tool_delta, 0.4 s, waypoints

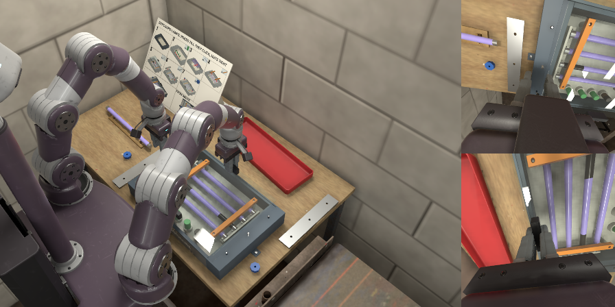R -5 1134 941, 0 100 0, -72 1 -70, 14. L -239 1106 1007, 1 100 0, 70 -1 -72, 27. Base. Camera 1241, -1 75 66, 100 1 0

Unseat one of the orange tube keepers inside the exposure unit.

R645505484496500501494 L501509504 B500500500
